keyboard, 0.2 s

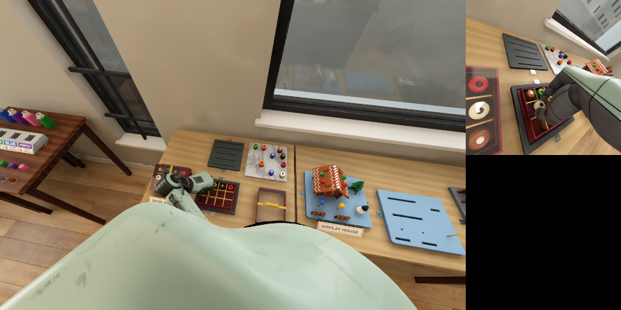R -143 845 369, 0 100 0, 82 0 58, 8, tips 19 36 149, 21 75 151, 8 52 81, -14 50 71. Base. Head 44 56. Camera 915, 0 83 56, 100 0 0

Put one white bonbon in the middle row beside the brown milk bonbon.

> f7 x8
